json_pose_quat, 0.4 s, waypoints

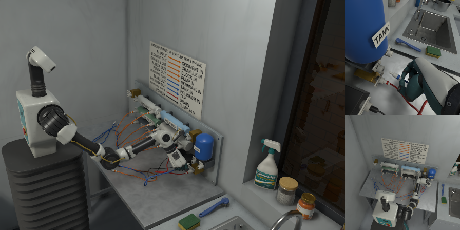R 622 -380 943, 41 19 -89, 0 -98 -21, 0, tips 17 36 107, 19 53 108, 6 45 63, -10 43 56, -22 42 51. Base. Camera -267 -1512 1970, 52 74 -44, 83 -56 5
{"arm": {"position": [0.622, -0.380, 0.943], "rotation": [0.102, -0.973, 0.021, -0.206], "gripper": 0.000, "thumb": [0.017, 0.036, 0.107], "index": [0.019, 0.053, 0.108], "middle": [0.006, 0.045, 0.063], "ring": [-0.010, 0.043, 0.056], "little": [-0.022, 0.042, 0.051]}, "base": [0.000, 0.000, 0.000]}

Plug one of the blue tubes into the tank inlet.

{"arm": {"position": [0.625, -0.380, 0.940], "thumb": [0.018, 0.043, 0.104], "index": [0.020, 0.047, 0.105], "middle": [0.006, 0.044, 0.063], "ring": [-0.010, 0.044, 0.056]}}
